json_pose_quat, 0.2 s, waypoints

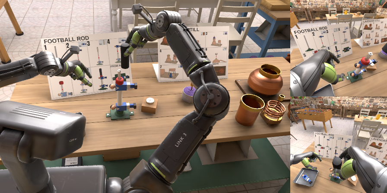R 548 -208 1145, -5 56 -83, 100 7 -2, 16, tips 15 25 124, 15 69 125, 7 45 63, -10 43 56, -22 41 51. L 561 -59 1000, 3 -59 -81, -100 -8 2, 25, tips 15 -19 124, 15 -75 125, 6 -44 74, -10 -40 66, -22 -39 60. Base. Camera -266 -178 1609, 76 -11 -65, -9 -99 6
{"right": {"position": [0.548, -0.208, 1.145], "rotation": [0.220, -0.654, -0.697, -0.194], "gripper": 0.016, "thumb": [0.015, 0.025, 0.124], "index": [0.015, 0.069, 0.125], "middle": [0.007, 0.045, 0.063], "ring": [-0.010, 0.043, 0.056], "little": [-0.022, 0.041, 0.051]}, "left": {"position": [0.561, -0.059, 1.000], "rotation": [0.218, 0.700, -0.643, 0.222], "gripper": 0.025, "thumb": [0.015, -0.019, 0.124], "index": [0.015, -0.075, 0.125], "middle": [0.006, -0.044, 0.074], "ring": [-0.010, -0.040, 0.066], "little": [-0.022, -0.039, 0.060]}, "base": [0.000, 0.000, 0.000]}

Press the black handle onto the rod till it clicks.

{"right": {"position": [0.567, -0.190, 1.150], "rotation": [0.220, -0.655, -0.696, -0.195], "gripper": 0.001, "thumb": [0.016, 0.041, 0.120], "index": [0.017, 0.053, 0.121], "ring": [-0.010, 0.044, 0.055], "little": [-0.021, 0.041, 0.051]}, "left": {"thumb": [0.015, -0.018, 0.124], "middle": [0.006, -0.043, 0.074], "little": [-0.021, -0.039, 0.060]}}
